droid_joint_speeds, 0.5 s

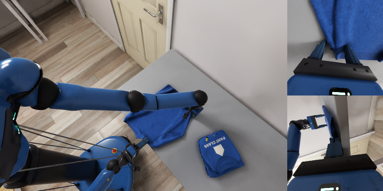R joints -51 -15 101 -53 -16 -33, 412 110 20, 77 59 -24, -21 -12 -97, 2. L joints 4 53 30 -3 -86 32, 693 267 15, -4 6 -100, -57 82 7, 64. Torso joints 632. Base. Camera 479 -71 985, -6 44 -90, 99 -6 -9

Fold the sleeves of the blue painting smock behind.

[0.00, 0.00, 0.00, 0.00, 0.00, 0.00, 1.00, 0.01, -0.04, 0.07, -0.01, -0.04, -0.01, 0.49, 0.000, 0.000, 0.000, 0.000]
